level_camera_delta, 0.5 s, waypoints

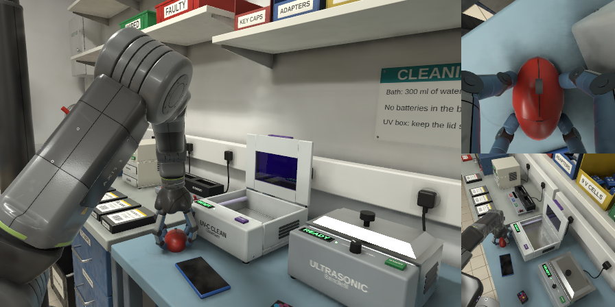R -142 365 769, 2 100 8, 84 3 -55, 68, tips 0 -42 146, 41 1 146, 2 42 146, -42 -1 146. Camera 385, 0 17 99, 100 -2 0

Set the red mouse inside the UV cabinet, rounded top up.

R500431500500500499485t500513497i482496495m496481495r518504495
